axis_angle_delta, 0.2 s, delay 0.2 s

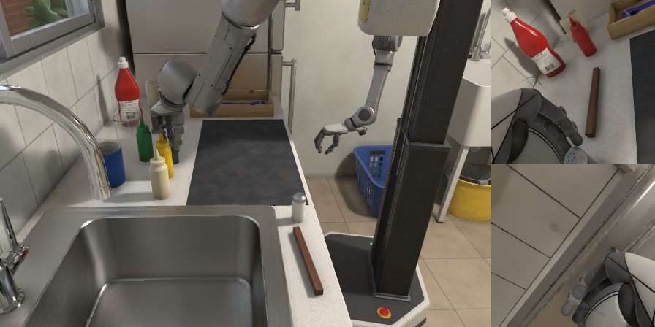R 179 -300 663, 26 0 -97, 97 1 26, 15, tips 16 35 135, 25 66 135, 7 66 135, -11 66 131. L 609 365 968, 0 0 -100, -73 69 0, 34, tips 14 -26 134, 25 -75 135, 6 -76 135, -11 -44 71. Base. Camera 252 1232 1400, 16 -87 -47, -98 -18 0

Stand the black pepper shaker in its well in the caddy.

right position: 0.0 0.0 0.0; gripper: 1.5; thumb: 0.0 0.0 0.0; middle: 0.0 0.0 0.0; ring: 0.0 -0.1 0.0
left position: 0.0 0.0 0.0; gripper: 2.4; thumb: 0.0 -0.4 0.0; index: 0.0 0.7 0.0; middle: 0.0 0.7 0.0; ring: 0.0 0.0 0.0
base: 0.0 0.0 0.0
